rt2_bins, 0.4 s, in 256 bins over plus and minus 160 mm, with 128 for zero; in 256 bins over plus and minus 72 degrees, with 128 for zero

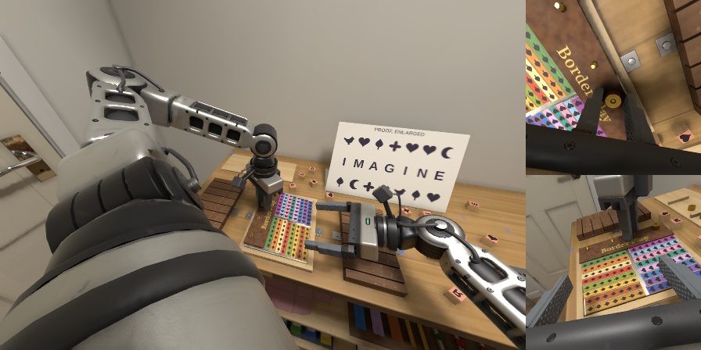R 334 219 85, -50 79 -34, 84 54 0, 110. L 287 376 42, 0 0 -100, -1 100 0, 27. Base. Head 57 38. Camera 87 72 435, 43 66 -62, 84 -54 0

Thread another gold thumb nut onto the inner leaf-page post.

0 128 128 128 128 128 128 0 128 129 146 128 128 129 195 128 128 128 128 128
